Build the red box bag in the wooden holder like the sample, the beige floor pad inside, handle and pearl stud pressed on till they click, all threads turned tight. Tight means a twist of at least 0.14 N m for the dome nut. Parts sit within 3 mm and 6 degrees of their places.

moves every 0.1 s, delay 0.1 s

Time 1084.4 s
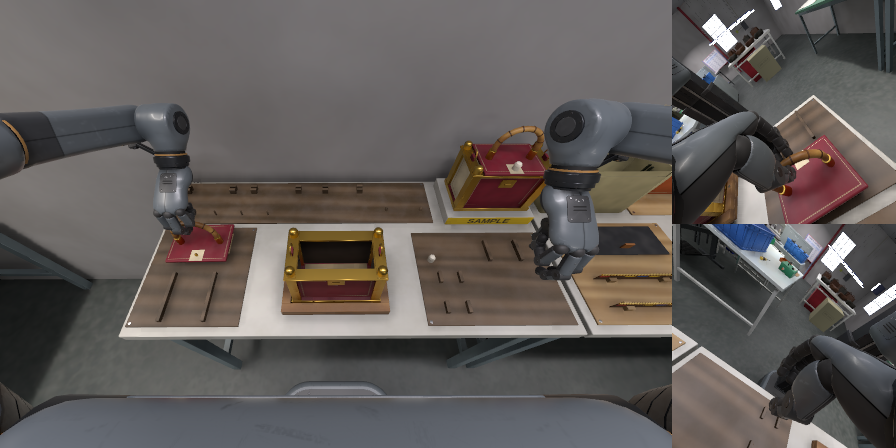C554 R593607313500600500501500400032t516523624i526571624m506571625r487540566e622527267 L412629346500600500499500600010t517467624i525440624m506441625r487460566e396544297 E500555

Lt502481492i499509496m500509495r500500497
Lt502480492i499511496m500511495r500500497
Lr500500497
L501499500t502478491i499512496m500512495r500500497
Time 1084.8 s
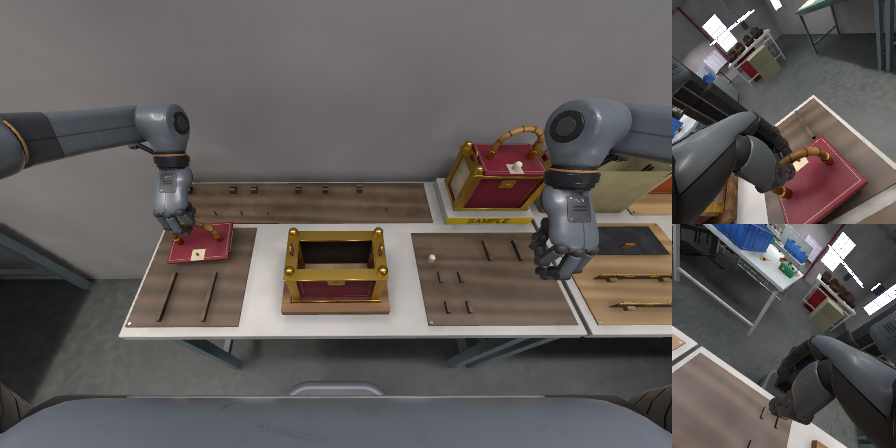C554 R593607313500600500501500400032t516523624i526571624m506571625r487540566e622527267 L412630346500600500499500600007t517464623i525440624m506441624r487460563e396544297 E500555

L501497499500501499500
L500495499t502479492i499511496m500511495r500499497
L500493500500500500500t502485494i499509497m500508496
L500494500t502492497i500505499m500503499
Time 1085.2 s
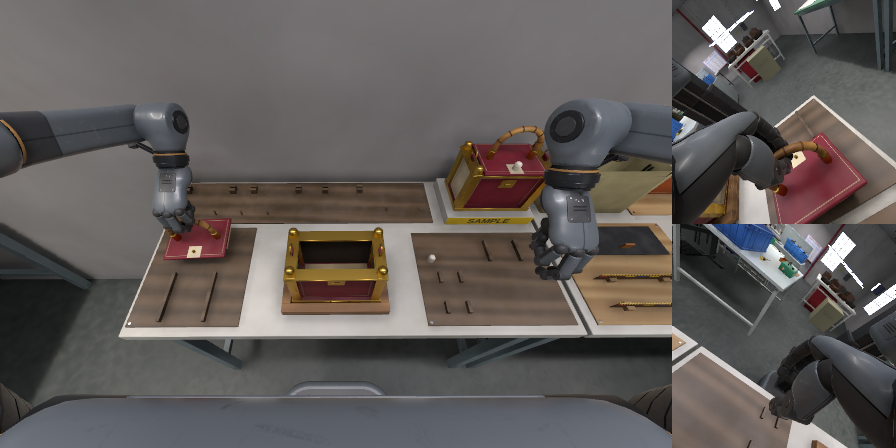C554 R593607313500600500501500400032t516523624i526571624m506571625r487540566e622527267 L412629346501600500500500600000t517454619i524445622m506448621r487460559e395544297 E500555

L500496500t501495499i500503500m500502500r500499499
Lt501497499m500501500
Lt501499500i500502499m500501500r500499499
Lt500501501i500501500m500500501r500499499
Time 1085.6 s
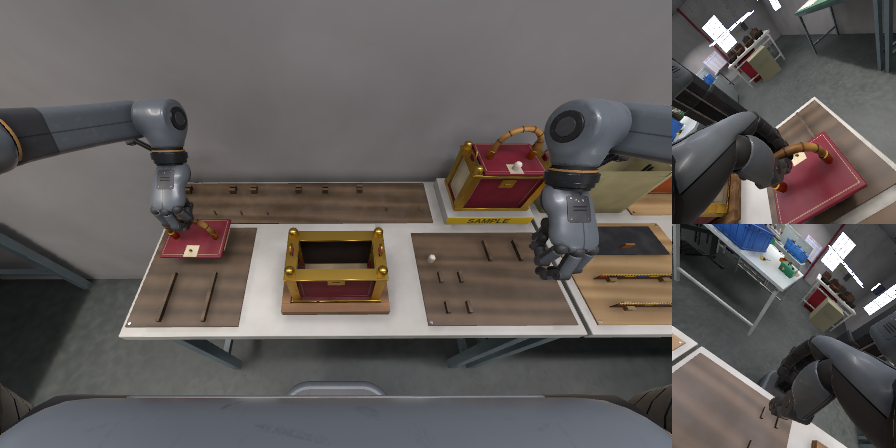C554 R593607313500600500501500400032t516523624i526571624m506571625r487540566e622527267 L412627346500600500500500600000t517455620i524444623m506448622r487458557e395543297 E500555

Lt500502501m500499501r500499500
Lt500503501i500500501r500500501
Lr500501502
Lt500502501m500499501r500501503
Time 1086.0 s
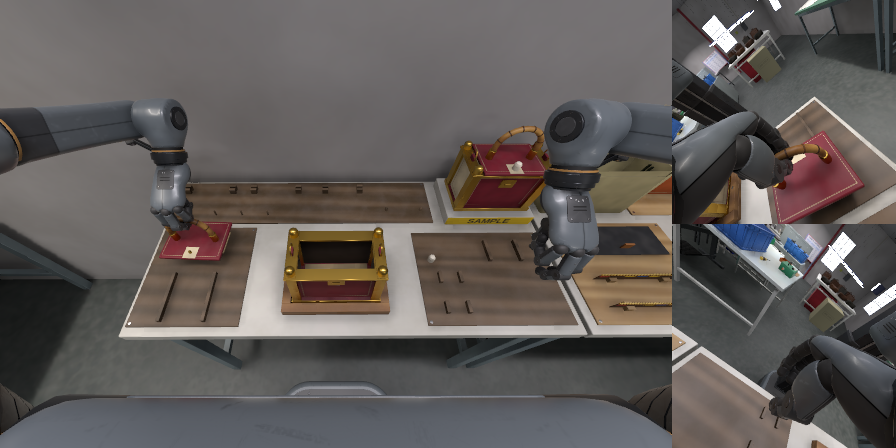C554 R593607313500600500501500400032t516523624i526571624m506571625r487540566e622527267 L412627346500600500500500600000t517458622i524444624m506447623r486457557e395543297 E500555

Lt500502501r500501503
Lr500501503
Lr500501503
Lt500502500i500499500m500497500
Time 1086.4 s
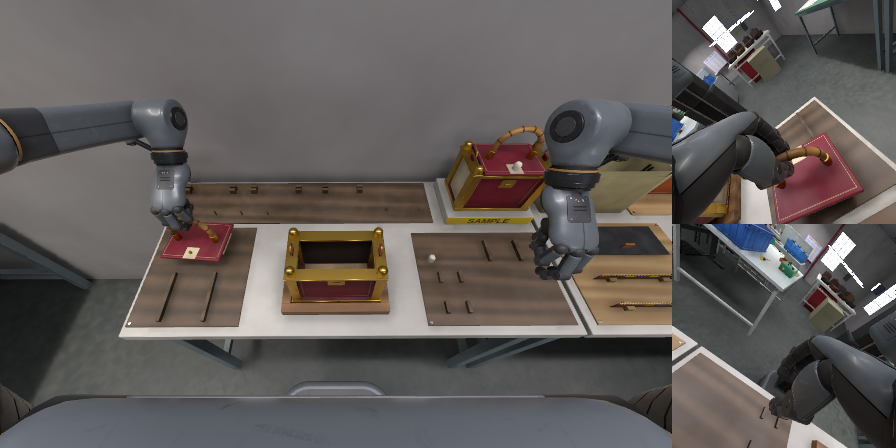C554 R593607313500600500501500400032t516523624i526571624m506571625r487540566e622527267 L412627346500600500500500600000t517461623i524444624m506446624r487459561e395543297 E500555

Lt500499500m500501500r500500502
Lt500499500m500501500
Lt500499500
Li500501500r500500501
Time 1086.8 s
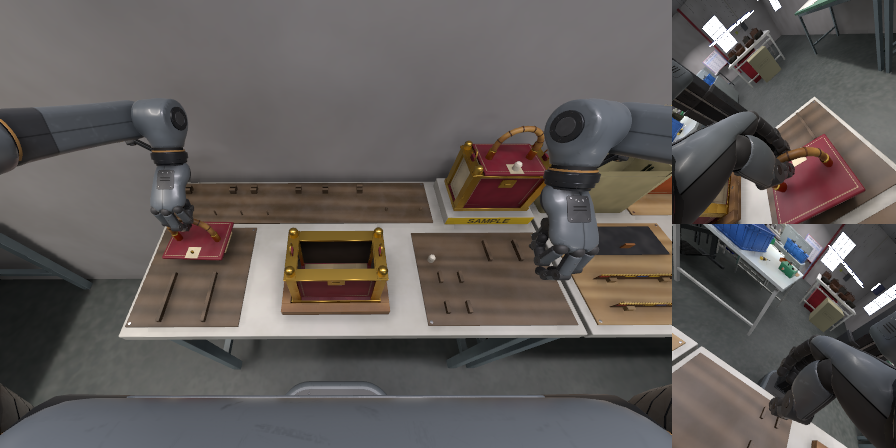C554 R593607313500600500501500400032t516523624i526571624m506571625r487540566e622527267 L412627346500600500500500600002t517462623i524443625m506445625r487459563e395543297 E500555

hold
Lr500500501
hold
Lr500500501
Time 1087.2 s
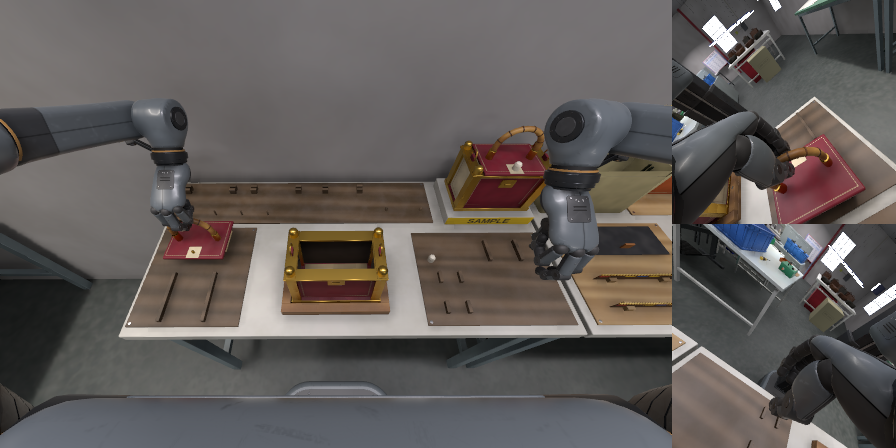C554 R593607313500600500501500400032t516523624i526571624m506571625r487540566e622527267 L412627346500600500500500600001t517462623i524443625m506445625r487459564e395543297 E500555

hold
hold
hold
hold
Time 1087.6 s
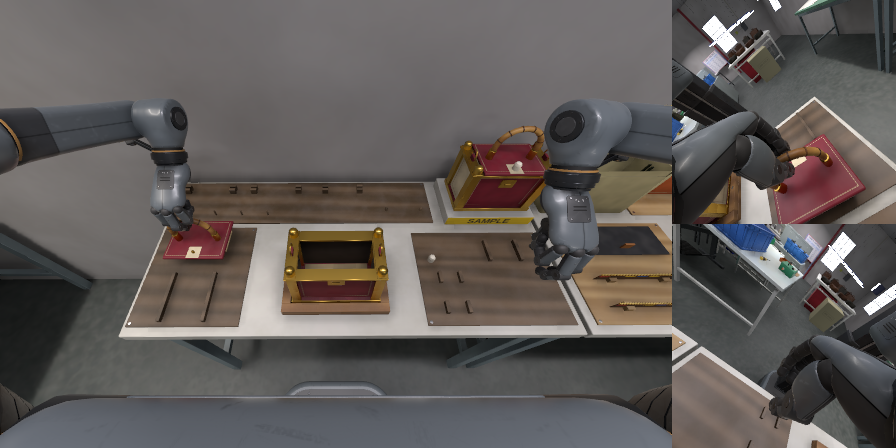C554 R593607313500600500501500400032t516523624i526571624m506571625r487540566e622527267 L412627346500600500500500600002t517462623i524443625m506445625r487459565e395543297 E500555

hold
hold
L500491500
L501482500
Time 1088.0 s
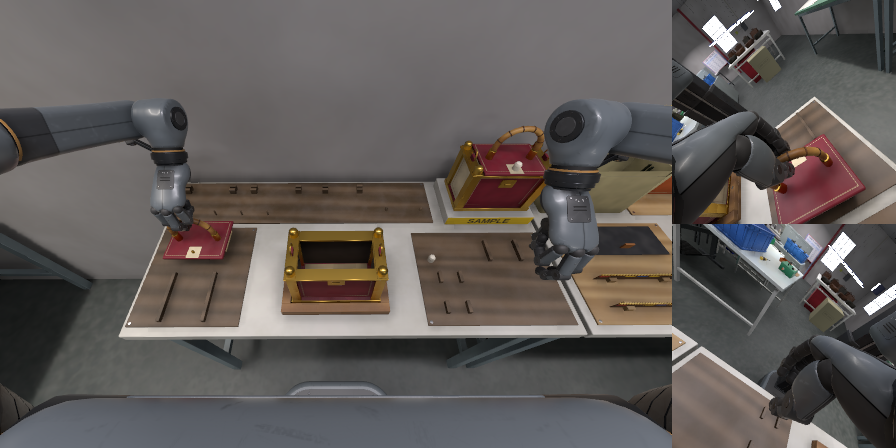C554 R593607313500600500501500400032t516523624i526571624m506571625r487540566e622527267 L412627346500600500500500600002t517462623i524443625m506445625r487459565e395543297 E500555

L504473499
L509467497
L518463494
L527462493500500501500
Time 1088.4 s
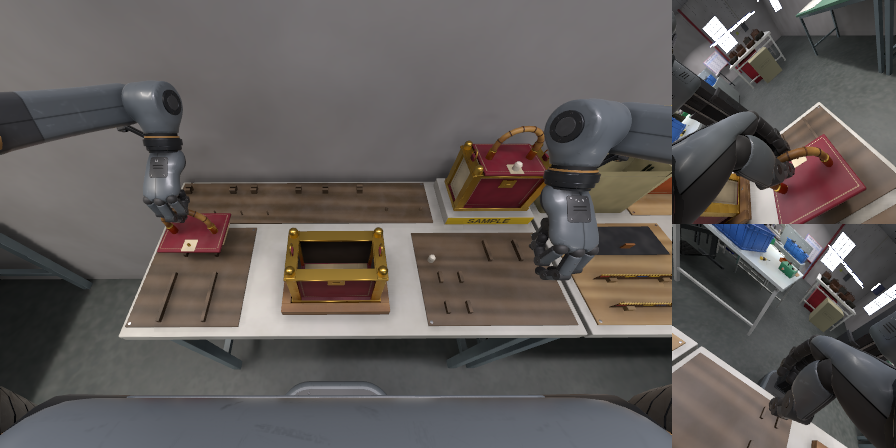C554 R593607313500600500501500400032t516523624i526571624m506571625r487540566e622527267 L414617346500600500500500600002t517462623i524443625m506445625r487459565e394538295 E500555

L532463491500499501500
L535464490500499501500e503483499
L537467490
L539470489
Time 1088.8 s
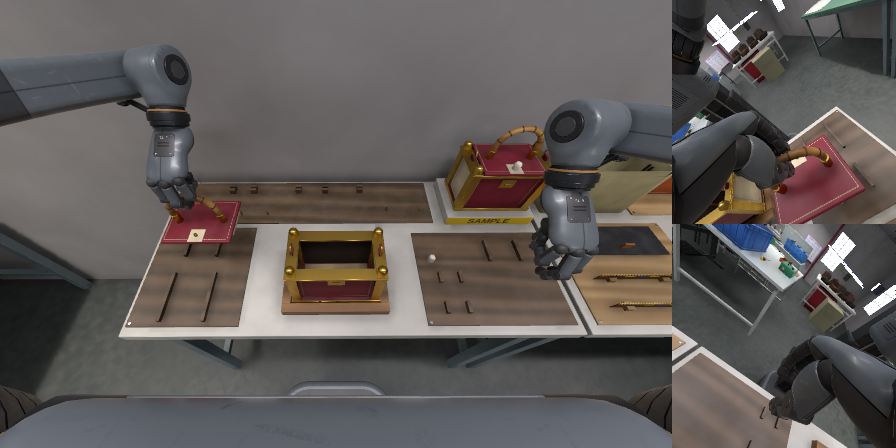C554 R593607313500600500501500400032t516523624i526571624m506571625r487540566e622527267 L427601342499600501499499600002t517462623i524443625m506445625r487459565e394531293 E500555

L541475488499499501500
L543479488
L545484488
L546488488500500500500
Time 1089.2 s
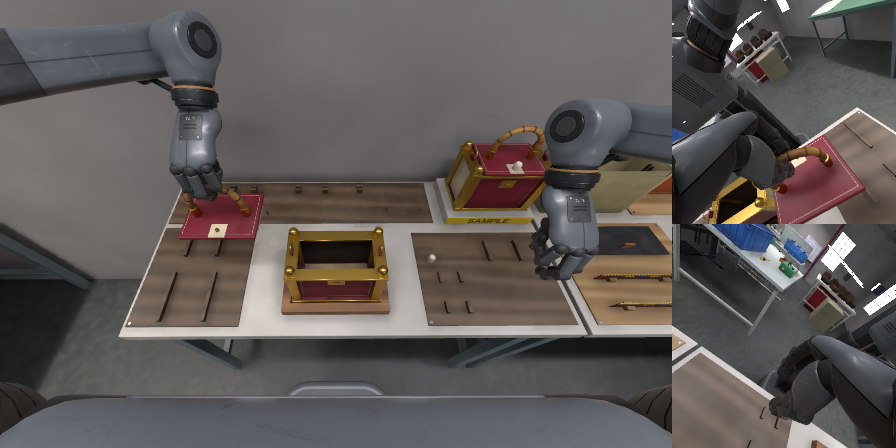C554 R593606313500600500501500400032t516523624i526571624m506571625r487540566e622527267 L444590337497600500498499600002t517462623i524443625m506445625r487459565e397527296 E500555

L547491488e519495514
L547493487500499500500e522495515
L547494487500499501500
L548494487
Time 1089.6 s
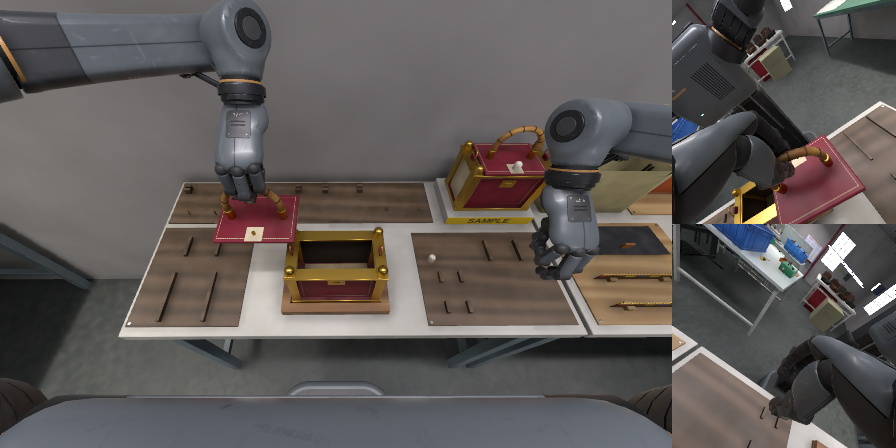C554 R593606313500600500501500400032t516523624i526571624m506571625r487540566e622526267 L464585332496600501498499600002t517462623i524443625m506445625r487459565e405525302 E500555

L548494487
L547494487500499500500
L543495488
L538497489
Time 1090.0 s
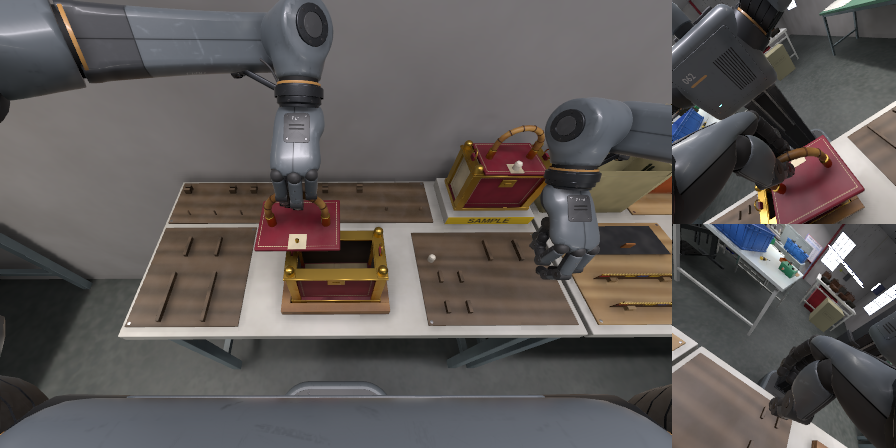C554 R593606313500600500501500400032t516523624i526571624m506571625r487540566e622526266 L485583327495600501497499600002t517462623i524443625m506445625r487459565e417525309 E500555

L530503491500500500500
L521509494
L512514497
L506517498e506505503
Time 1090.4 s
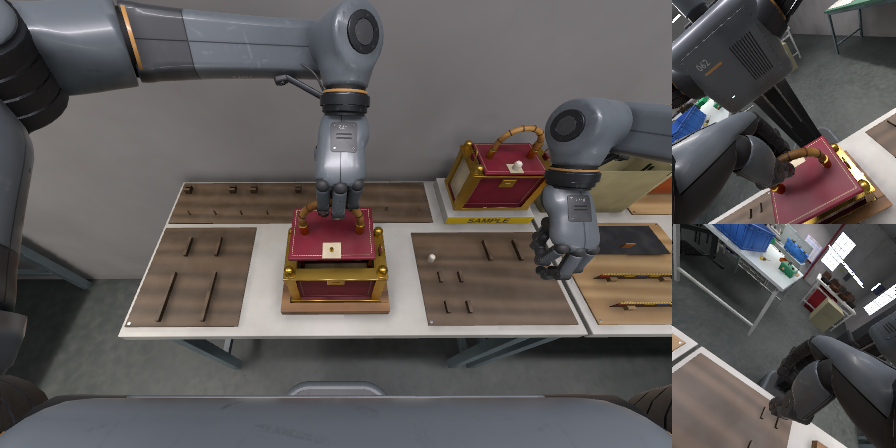C554 R593606313500600501501501400032t516523624i526571624m506571625r487540566e622526267 L498584323494600501497499600002t517462623i524443625m506445625r487459565e427526313 E500555

L503518499e503504502
L501515499
L500509499
hold
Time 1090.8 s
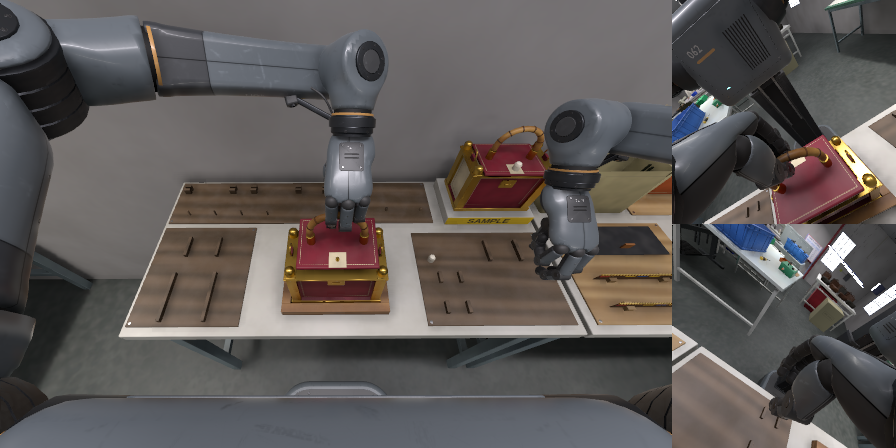C554 R593607313500600500501500400032t516523624i526571624m506571625r487540566e622527267 L501592322494600501497499600002t517462623i524443625m506445625r487459565e429529314 E500555

hold
hold
hold
hold
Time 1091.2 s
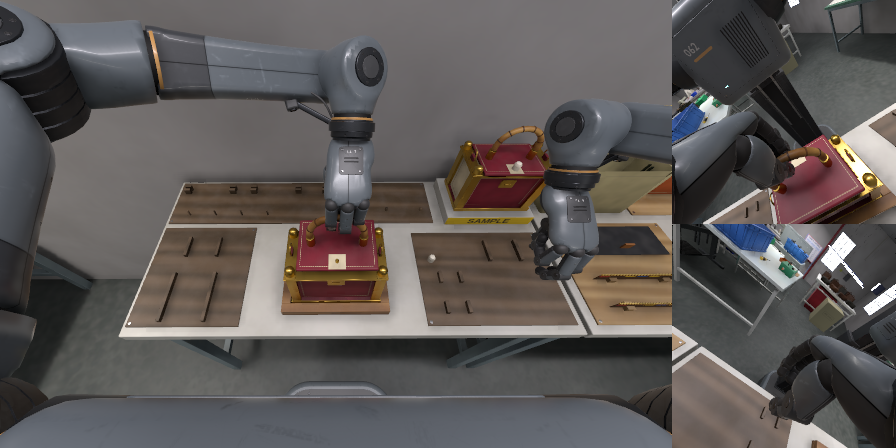C554 R593607313500600500501500400032t516523624i526571624m506571625r487540566e622527267 L500593322494600501497499600002t517462623i524443625m506445625r487459565e429529314 E500555

hold
hold
L499500500
L499503500
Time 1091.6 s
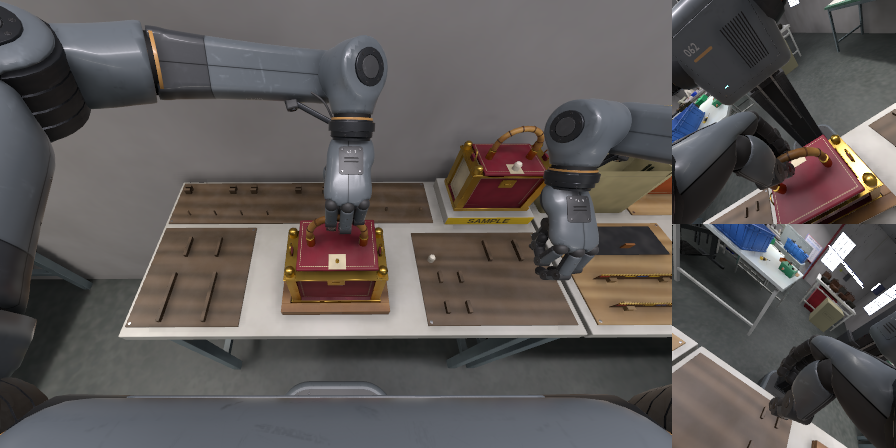C554 R593607313500600500501500400032t516523624i526571624m506571625r487540566e622527267 L500593322494600501497499600002t517462623i524443625m506445625r487459565e429529314 E500555

L498506499
L498508499
L499508499
L500509499
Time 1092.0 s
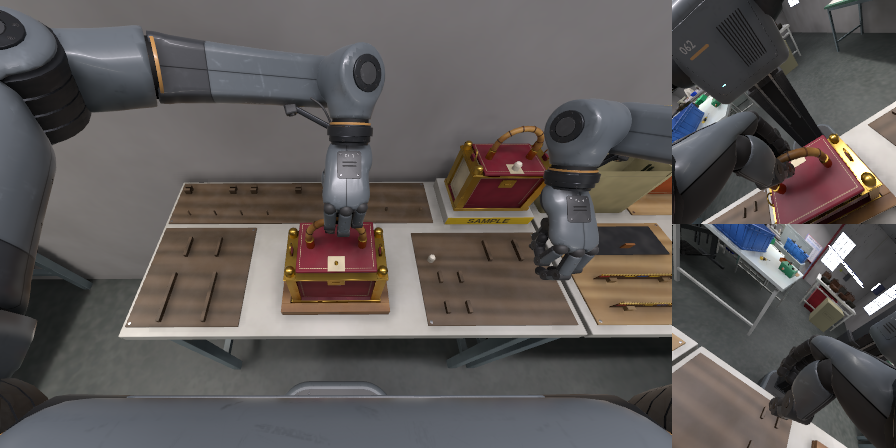C554 R593607313500600500501500400032t516523624i526571624m506571625r487540566e622527267 L500595322494600501497499600002t517462623i524443625m506445625r487459565e428530314 E500555

L500509500
L499505500500499500500
hold
hold
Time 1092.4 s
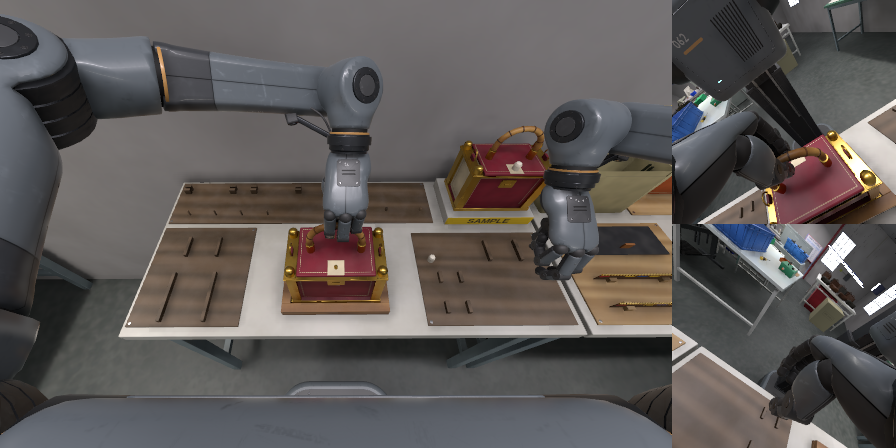C554 R593607313500600500501500400032t516523624i526571624m506571625r487540566e622527267 L500599322494600501497499600002t517462623i524443625m506445625r487459565e428532314 E500555

hold
hold
hold
L501501500
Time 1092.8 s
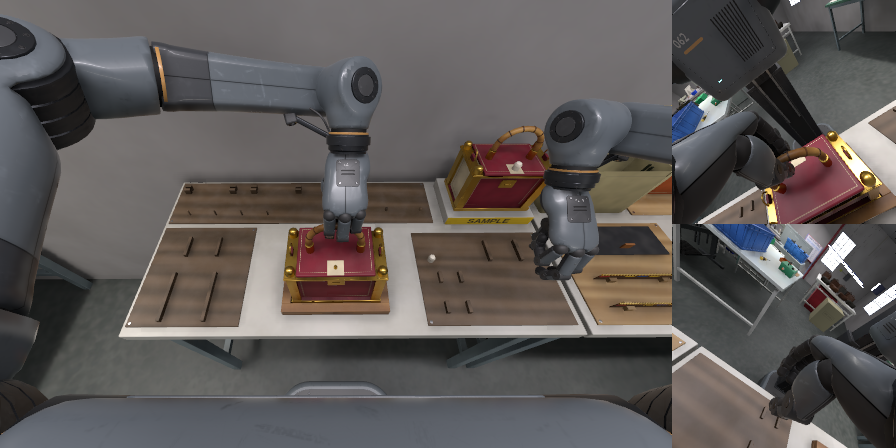C554 R593607313500600500501500400032t516523624i526571624m506571625r487540566e622527267 L500598322494600501496499600002t517462623i524443625m506445625r487459565e428532314 E500555

L501502501500501500500
L500504501
L500504500
L500505500
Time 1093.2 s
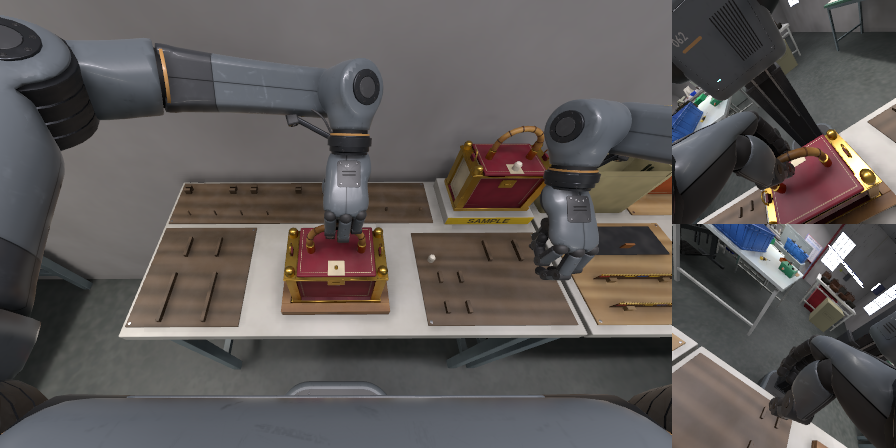C554 R593607313500600500501500400032t516523624i526571624m506571625r487540566e622527267 L500600322494600501497499600002t517462623i524443625m506445625r487459565e429532315 E500555

L500504500
L500503500
hold
Lt500502500i500499500m500497500
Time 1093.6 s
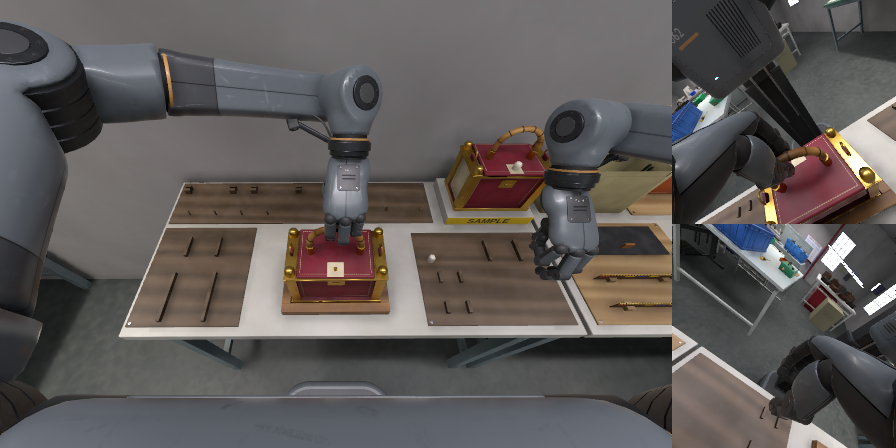C554 R593607313500600500501500400032t516523624i526571624m506571625r487540566e622527267 L500601322494600501497499600001t517462623i524443625m506445625r487459565e429533315 E500555

hold
R500498500t500498500i500502500m500502500 Lm500497500
R500490500 L500500499500499500500t500504500i500496500m500495500r500500501
R499481500500499500500 Lt500510500i501491500m500490500
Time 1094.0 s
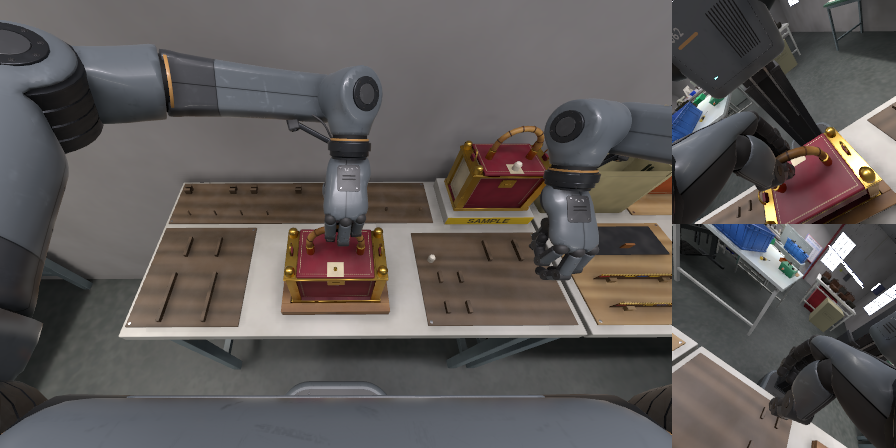C554 R593606313500600500501500400033t516522624i526571624m506572625r487540566e622526267 L500601322494600501497499600005t517463623i524442625m506443625r487459565e429533315 E500555

R494480504500494500500 Lt500513500i501488500m500488500r500500501
R487486509500487500500 Lm500491500
R479509516500479500500 Lm500495500
R474531522500473500500 L499500501i500498500
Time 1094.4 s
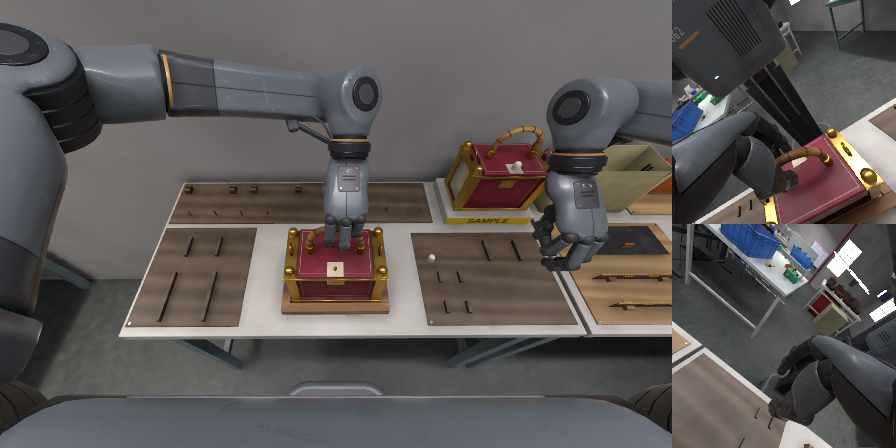C554 R591599315500600501510501401036t516521624i526573624m506573625r487540566e621525268 L500601322494600501496499600028t517475623i526431625m506431625r487459566e429533315 E500555

R472542524499471500500
R472543524500470500500
R471542523501469500500
R471541522501469500500 L500498499
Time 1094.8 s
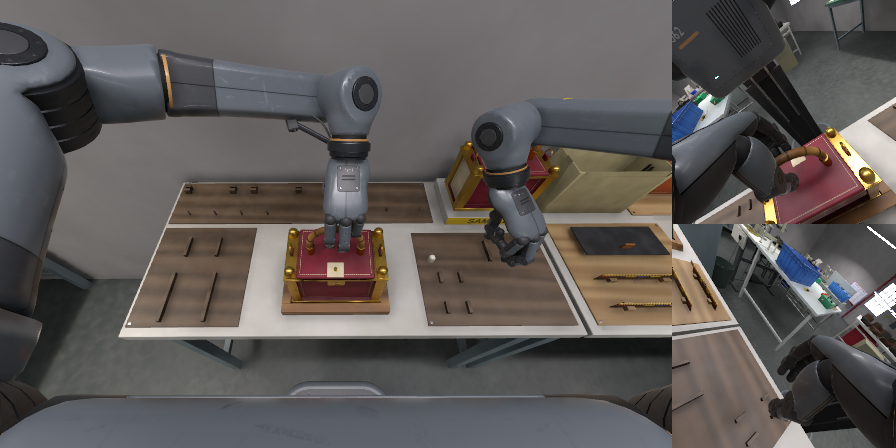C554 R579615324500600499550500413036t516521624i526573624m506573625r487540566e613531286 L500602322494600501496499600032t517477623i526429625m506429625r487459566e429533315 E500555

R472541522501470500500 L500490499
R473541522501472500500 L499480500500501500500
R477538518501477500500 L496467500
R484535513501483500500 L489461498
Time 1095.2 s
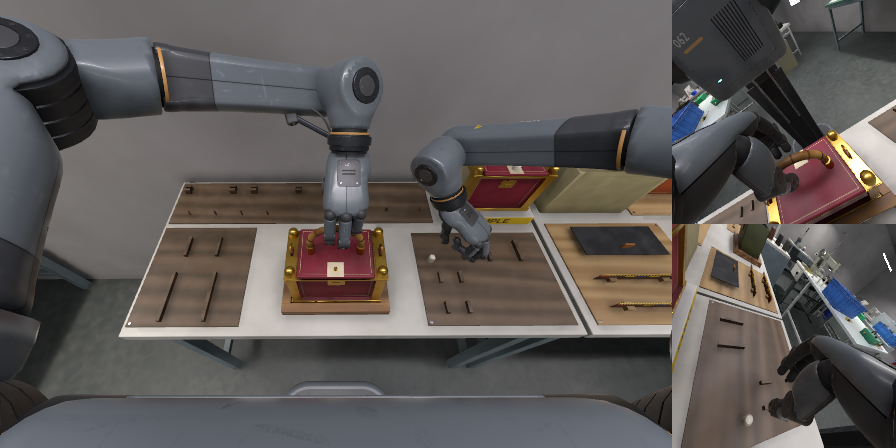C554 R567633334500600500582499443036t516521624i526573624m506573625r487540566e601540302 L500597322494600501497499600032t517477623i526429625m506429625r487459566e428531314 E500555

R491528507501490501500e485512511 L472473496
R496521502 L455490494500500499500
R499510501501499500500 L445502493
R500503500 L444506493500501499500e457497475
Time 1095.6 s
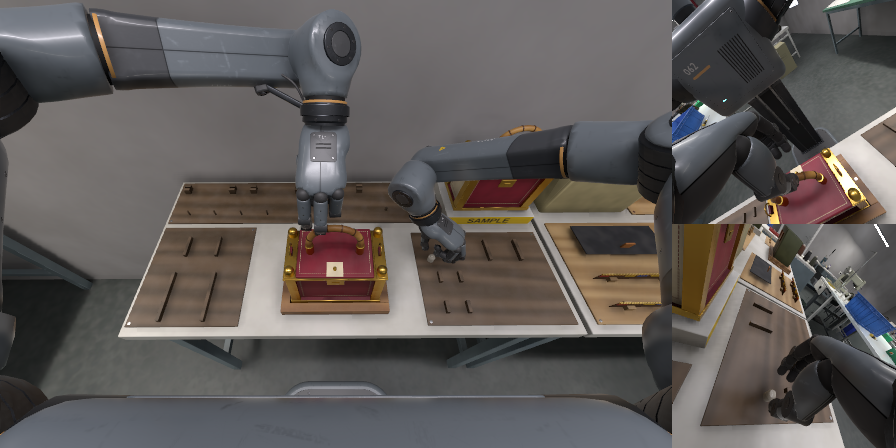C554 R562645338500600500591500458036t516521624i526573624m506573625r487540566e593546307 L488586321495600501497499600032t517477623i526429625m506429625r487459566e417526309 E500555

R500500500500500500500 L445508493e461498473
L446508493e463499470
L446509493e465500468
L445509493499501500500e468500466
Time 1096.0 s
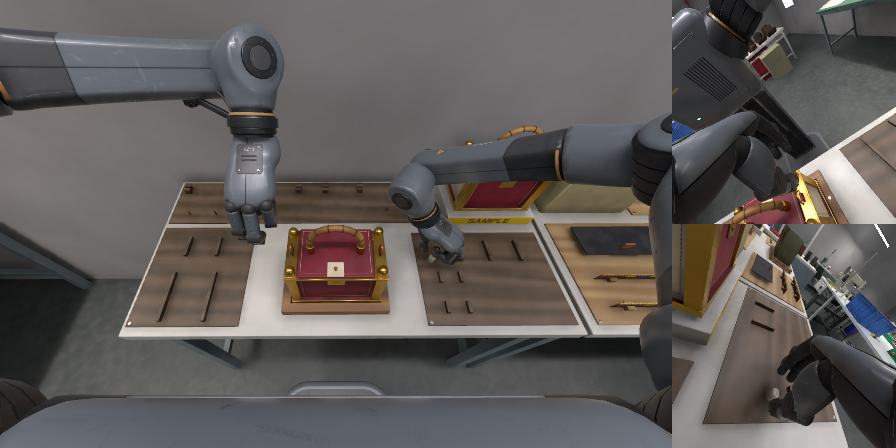C554 R562646338500600500591500458036t516521624i526573624m506573625r487540566e593546308 L465589318497600502498498600032t517477623i526429625m506429625r487459566e399525297 E500555

L445509493499501499500e471501465
L445509493e474502464
L445509493500500500500e478501464
L446509493500500500500e482500465
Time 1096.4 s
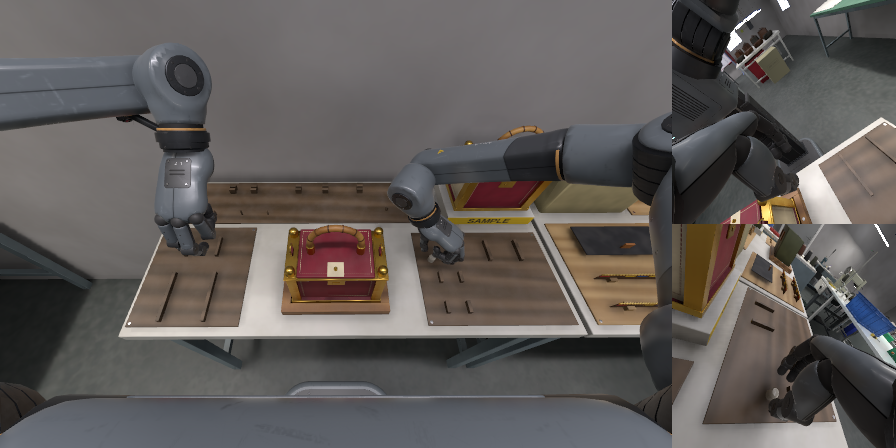C554 R562646338500600500591500458036t516521624i526573624m506573625r487540566e593546308 L441593315498600501499499600032t517477623i526429625m506429625r487459566e386525282 E500555

L446509494e485499466
L446510494500501500500
L453516494
L464522495499500500500
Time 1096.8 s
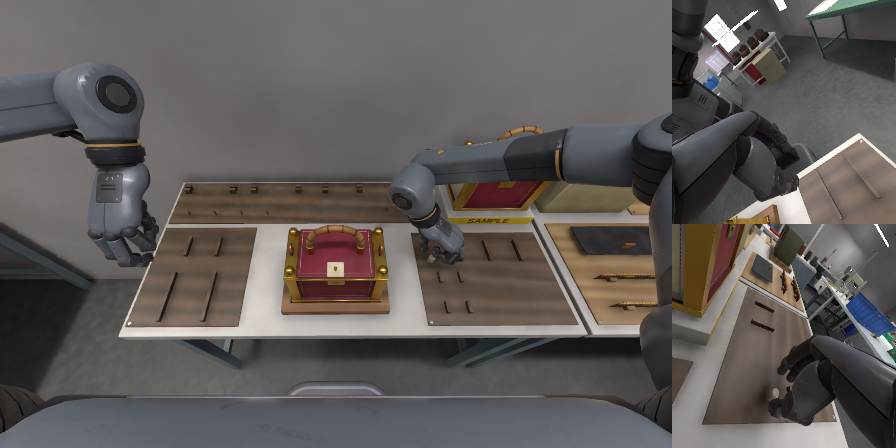C554 R562646338500600500591500458036t516521624i526573624m506573625r487540566e593546308 L418597312499600501499499600032t517477623i526429625m506429625r487459566e379525267 E500555

L479523498
R500500500 L492520500
L499511501
L501503500
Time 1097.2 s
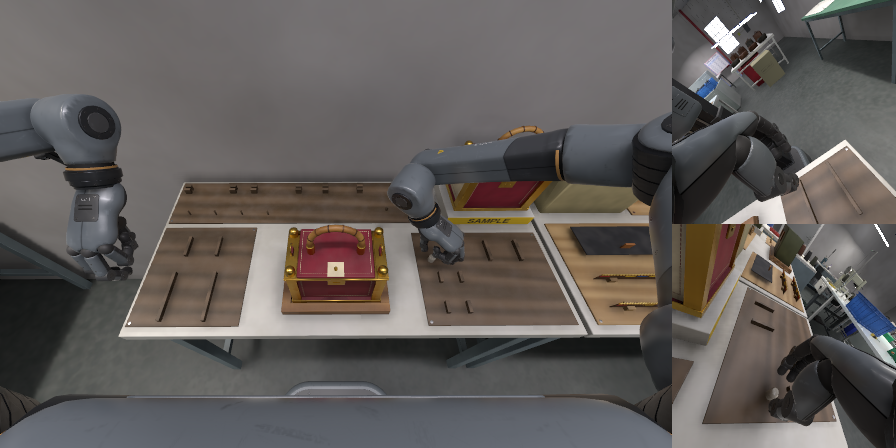C554 R562646338500600500591500458036t516521624i526573624m506573625r487540566e593546308 L408606311500600500499500600032t517477623i526429625m506429625r487459566e378527264 E500555

hold
hold
R499506500t500504500i500498500m500497500 L500500500
R499513500t500509500i499493500m500491500
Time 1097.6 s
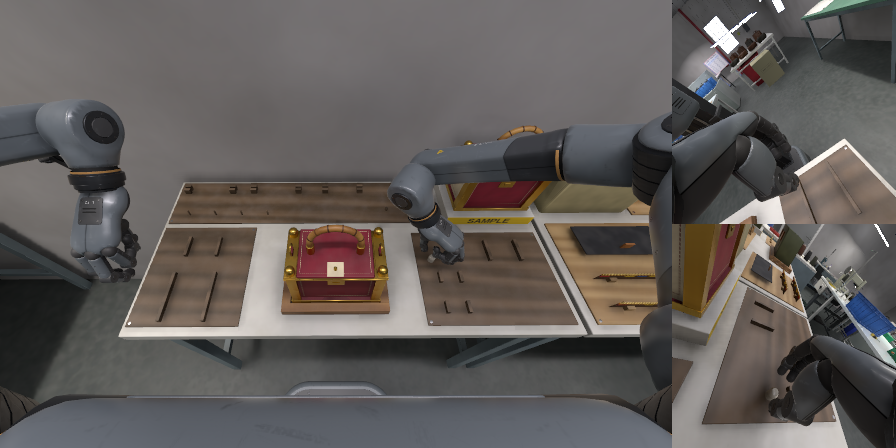C554 R562646338500600500591500458036t516521624i526573624m506573625r487540566e593546308 L408607311499600500499500600032t517477623i526429625m506429625r487459566e378527264 E500555

R499516499t500513500i499489500m500487500
R500514499501500500500t500507500i499489500m500494499
R500508500t500504500i500496500m500495499
Rt501502499
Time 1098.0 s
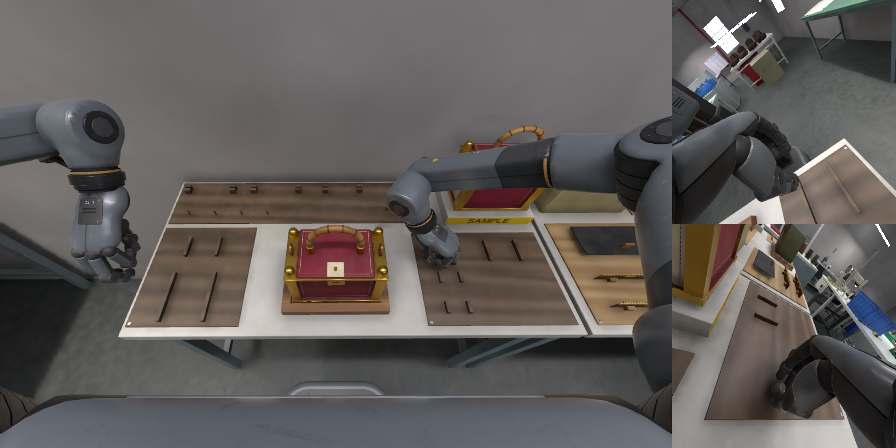C554 R562652338500600500591500458014t516532624i525563625m506562625r487540566e591550308 L408607311499600500499500600032t517477623i526429625m506429625r487459566e378527264 E500555

Rt502512496i500496498m500493498r500500498
Rt503521492i499490497m500489496r500500497
Rt502522491i499489496m500488495
Rt502520492r500500497
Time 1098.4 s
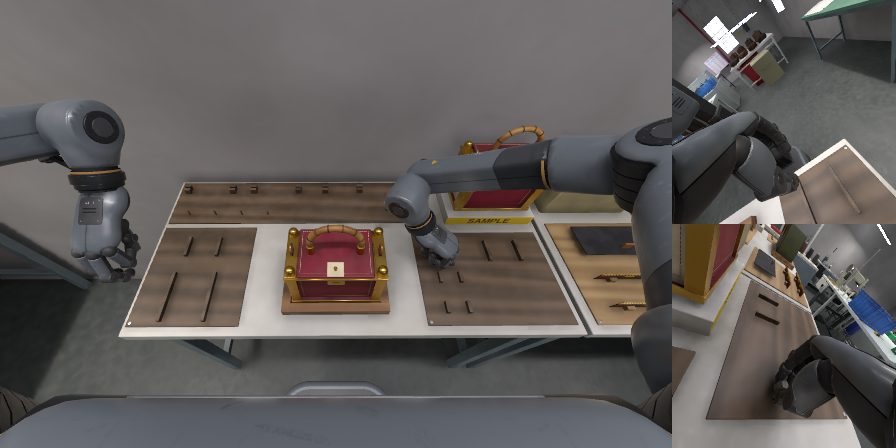C554 R562653338500600501591500458008t517536622i525561624m506559624r487541565e591550308 L408607311499600500499500600032t517477623i526429625m506429625r487459566e378527264 E500555

Rt502519493m500490495r500500497
Rt502517494i499491497m500491496r500500497
Rt501515494i499492497m500492496r500500497
Rt501513496i499493498m500493497
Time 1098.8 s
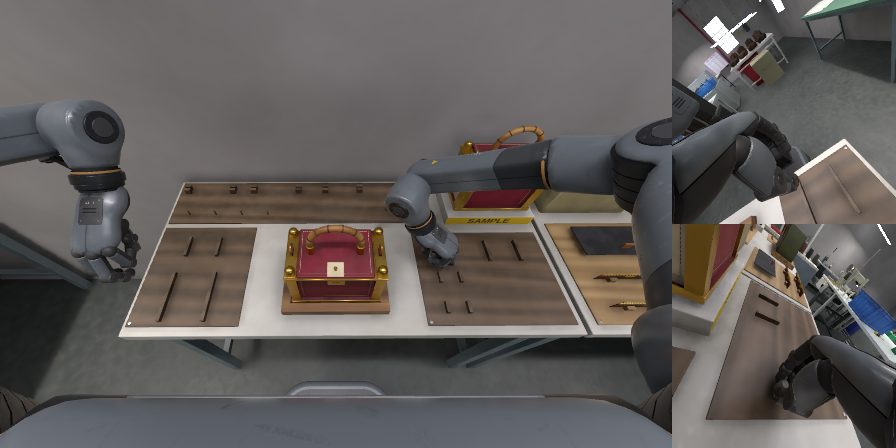C554 R562653338500600501591500458007t517536622i525560624m506558624r487541561e591550308 L408607311499600500499500600032t517477623i526429625m506429625r487459566e378527264 E500555

R500498500t501512496r500501497
R500494500t501511496i500494498m500494497
R500486500t501511496
R499476499t500510497i500495499m500495498r500501499
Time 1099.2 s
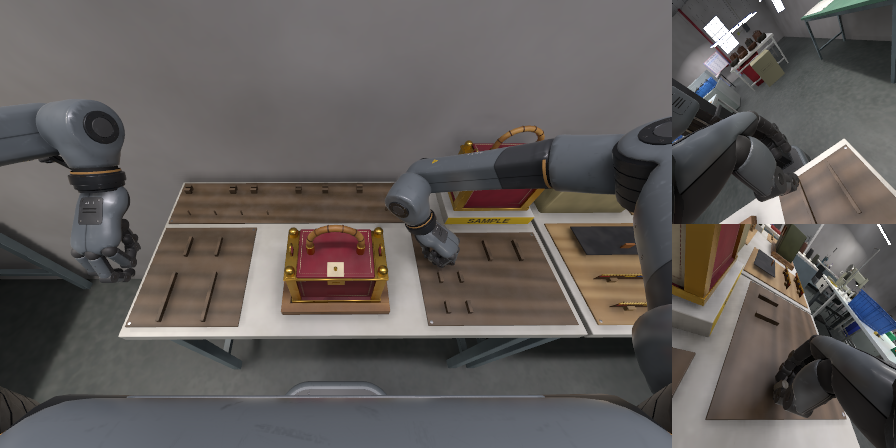C554 R562652338500600501591500458007t517536622i525560624m506558624r487541558e592550308 L408607311499600500499500600032t517477623i526429625m506429625r487459566e378527264 E500555

R495462498500499500500
R489452495499497500500i500494498m500494498r500501499
R481447492499496499500
R475447490499496499500t501510497
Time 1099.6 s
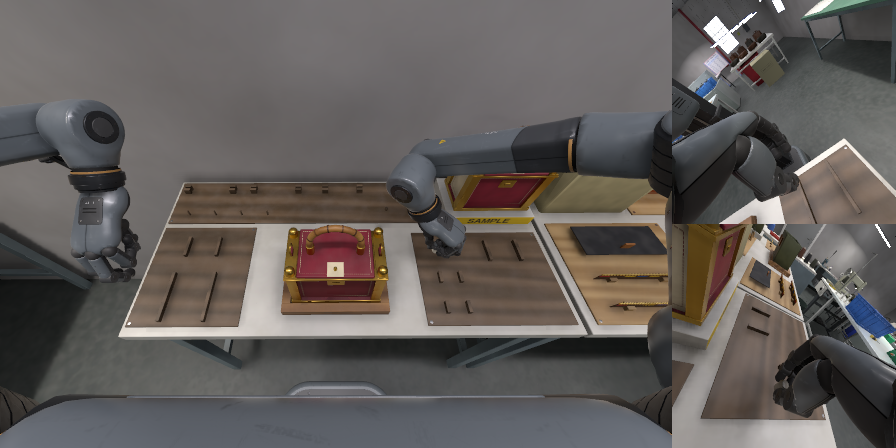C554 R559636337500600501592500460008t517536623i525560624m506559624r486542557e595541306 L408607311499600500499500600032t517477623i526429625m506429625r487459566e378527264 E500555

R473448489499495499500i500495499
R472448489499495498500t501509498e489474502
R472448489499495498500e481462502
R471448489499494499500t501508498i500496499m500495498e476454499
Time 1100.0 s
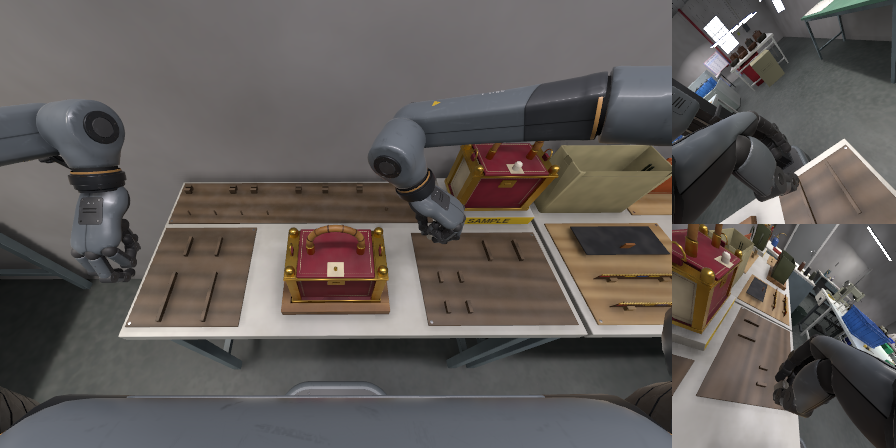C554 R548614332502600501594498467008t517535623i525560624m506558624r486543556e593530306 L408607311499600500499500600032t517477623i526429625m506429625r487459566e378527264 E500555

R470449488499494499500t501506498i500497499m500496498e474453496
R469450487499494499500t500504499i500498499m500497499e471455493
R463458485499494499500t500502499i500499499m500498499r500500501e464458493
R456468483499494499500r500499502e459470497
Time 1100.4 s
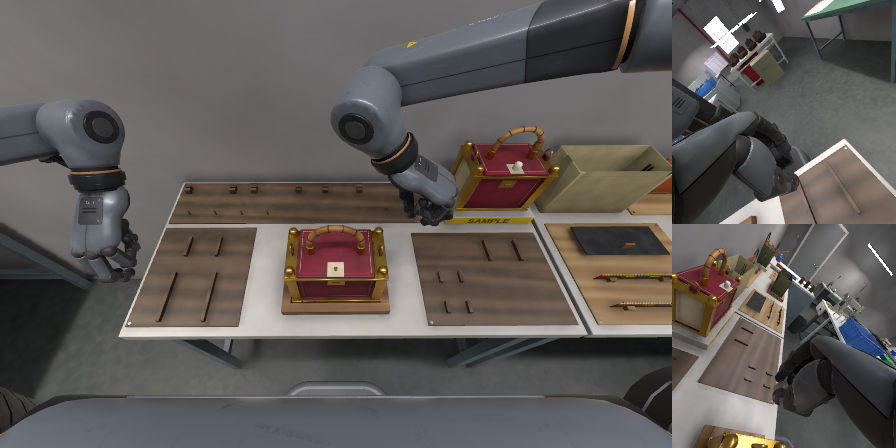C554 R536592327504600500597497476008t517535623i525560624m506558624r486543556e582510305 L408607311499600500499500600032t517477623i526429625m506429625r487459566e378527264 E500555

R449484481499495499500i500499500r500499503e455486505
R446500480499495499500t501506499i500498500m500497499e452499510
R451519481500494499500t501510497i500495499m500495498r500501500
R459534484500494499500t501510497r500501498
